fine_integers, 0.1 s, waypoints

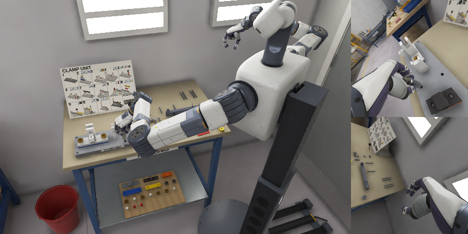R 450 -401 386, 0 -1 -100, 99 17 0, 36, tips 15 21 124, 24 72 125, 6 72 125, -10 40 66, -22 39 59. L 597 312 94, 3 2 -100, -50 -87 -3, 13, tips 15 -32 124, 24 -62 125, 7 -59 125, -10 -43 56, -22 -42 51. Base. Camera -261 879 1015, 51 -58 -63, -74 -67 2
44974,-40056,38555,20178,23991,-58,3560,1474,2147,12439,2379,7205,12520,648,7209,12539,-990,4044,6575,-2158,3887,5925,59686,31160,9440,-30110,8054,-353,1292,1504,-3229,12382,2375,-6170,12532,672,-5872,12494,-1012,-4320,5558,-2182,-4156,5095,0,0,0

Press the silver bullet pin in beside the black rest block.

44986,-40119,38646,20179,23990,-56,3575,1476,2070,12437,2381,7201,12522,651,7203,12542,-999,4032,6485,-2133,3881,5927,59683,31160,9560,-30103,8053,-365,0,1803,-5421,11582,2075,-4670,11932,652,-5268,12290,-1026,-4351,5535,-2105,-4071,5165,3,11,1
